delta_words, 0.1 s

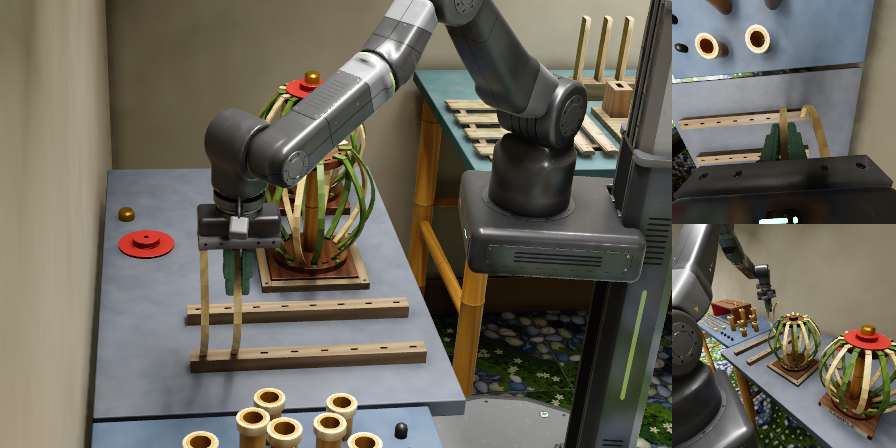R -94 812 1356, -1 100 5, -99 0 -16, 10. Base. Camera 1742, 3 46 89, 100 -5 0

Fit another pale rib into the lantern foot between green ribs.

R up 14 tipaway 0 close 10 B500500500
